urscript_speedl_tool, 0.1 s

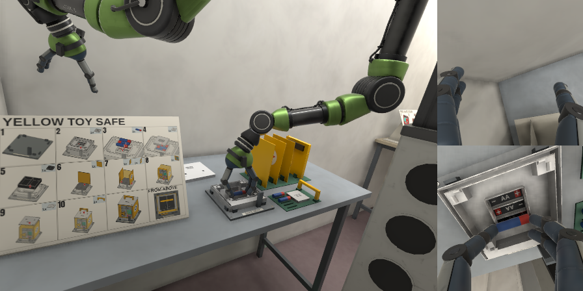R 106 372 649, 11 99 -6, 96 -9 28, 43, tips 0 -25 147, 12 36 149, -12 34 146. L -454 71 711, -36 80 47, 93 35 11, 126, tips 0 75 145, 12 -74 147, -12 -74 147. Base. Camera 410, 3 32 95, 99 -11 0

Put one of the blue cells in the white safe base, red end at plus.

speedl(in_tool([-0.003, 0.003, -0.019, 0.00, 0.00, 0.00]), a=5) # right
rq_move(165) # right
set_thumb([0.000, -0.021, 0.000]) # right
set_index([0.000, 0.026, 0.000]) # right
set_middle([0.000, 0.000, 0.000]) # right
speedl(in_tool([0.000, 0.000, 0.000, 0.00, 0.00, 0.00]), a=5) # left
rq_move(0) # left
set_thumb([0.000, 0.000, 0.000]) # left
set_index([0.000, 0.000, 0.000]) # left
set_middle([0.000, 0.000, 0.000]) # left
set_base([0.000, 0.000, 0.00])
